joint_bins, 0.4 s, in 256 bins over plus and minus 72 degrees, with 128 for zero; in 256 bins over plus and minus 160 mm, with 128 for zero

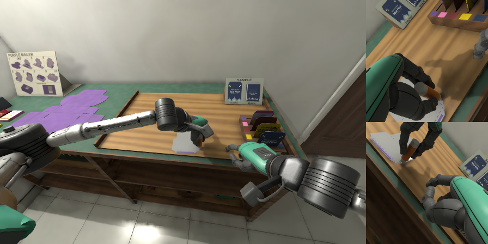R joints 58 55 -63 139 31 -67 49, 435 -51 814, 14 10 -99, 84 51 17, 0, tips 33 78 95, 28 109 121, 5 40 64, -10 37 59, -22 38 55. L joints 75 55 -70 124 47 -67 53, 505 91 816, 0 -8 -100, -94 33 -3, 12, tips 16 -32 124, 21 -59 127, 4 -58 126, -23 -133 110, -20 -37 55. Torso joints 159. Base. Head 18 29. Camera 191 28 1204, 69 27 -67, 30 -95 -7

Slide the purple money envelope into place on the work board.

128 128 128 128 128 128 128 0 128 128 128 128 128 128 128 128 128 128 128 128 128 128 128 129 135 129 126 148 141 96 0 128 128 128 128 128 128 128 128 128 128 128 128 128 128 128 128 128 128 128 128 128
